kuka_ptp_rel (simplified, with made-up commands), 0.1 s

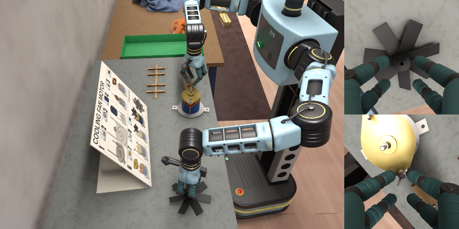R joints 95 30 -93 112 -87 87 -58, 395 -51 127, 0 0 -100, 76 -65 0, 14, tips 19 -15 131, 19 15 131, -19 15 131, -19 -15 131. L joints 99 64 -113 80 -84 76 -105, 512 425 63, 0 0 -100, -49 -87 0, 32, tips 19 24 131, 19 -24 131, -19 -24 131, -19 24 131. Torso joints 712. Base. Camera 623 884 866, -10 -70 -70, -99 17 -3

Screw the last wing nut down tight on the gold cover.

R: PTP_REL {A1 0.30, A2 0.09, A3 0.06, A4 -0.63, A5 0.35, A6 0.17, A7 -12.40}
L: PTP_REL {A1 0.21, A2 0.06, A3 0.06, A4 0.08, A5 0.01, A6 0.25, A7 0.01}
SET_torso({t1 -1.8})
